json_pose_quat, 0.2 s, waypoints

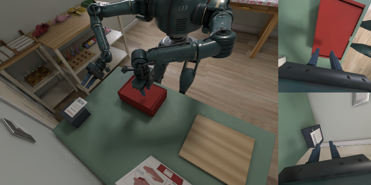R 654 -253 148, 97 -3 -25, 25 -1 97, 30. L 530 69 152, -4 -1 -100, -100 2 4, 34. Base. Camera 855 338 704, -43 -42 -80, -55 82 -14
{"right": {"position": [0.654, -0.253, 0.148], "rotation": [0.438, 0.567, 0.552, 0.427], "gripper": 0.030}, "left": {"position": [0.530, 0.069, 0.152], "rotation": [0.018, 0.699, -0.714, -0.013], "gripper": 0.034}, "base": [0.000, 0.000, 0.000]}

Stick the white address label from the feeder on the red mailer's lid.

{"right": {"position": [0.659, -0.254, 0.134]}, "left": {"position": [0.530, 0.070, 0.152], "rotation": [0.017, 0.700, -0.714, -0.012]}}
